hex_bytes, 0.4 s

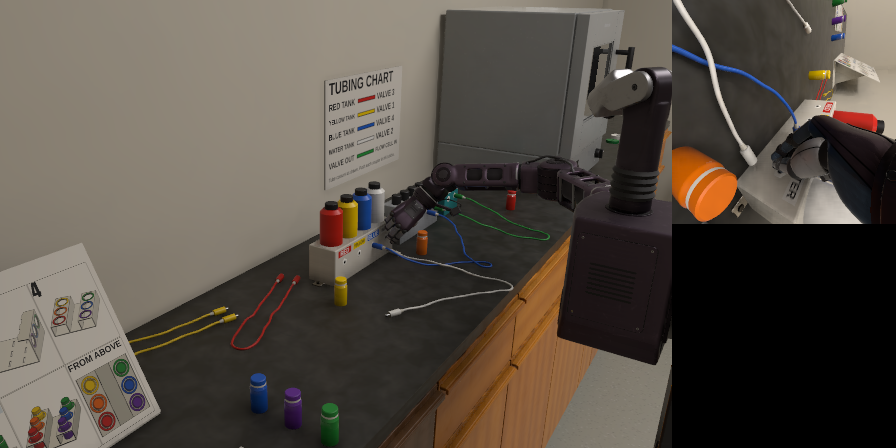R 148 598 1513, -46 75 47, -55 17 -82, 0, tips 14 39 104, 20 45 106, 5 39 104, -8 35 52, -18 33 47. Base. Camera 653, 0 35 94, 100 -1 0

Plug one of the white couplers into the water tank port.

80B8087F3800800800FFF8008447EA7FA7E77F77F97DC7ED8017FE7FC8067FF7FE800800800
